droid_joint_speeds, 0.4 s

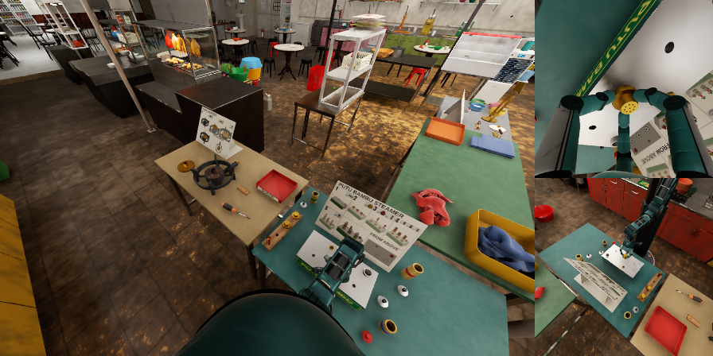R joints 42 19 70 -7 -110 -17, 382 -276 117, 28 -15 -95, 86 -41 31, 32, tips 0 -23 152, 22 13 152, -20 12 152. Torso joints 835. Base. Camera 109 5 971, 69 4 -72, 6 -100 0

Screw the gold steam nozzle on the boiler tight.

[-0.05, 0.02, -0.04, 0.83, 0.22, 2.37, 0.89, 0.000, 0.000, 0.000, 0.000, 0.000, 0.000, 0.000, 0.000, 0.000, 0.000, 0.000, 0.000, 0.000]
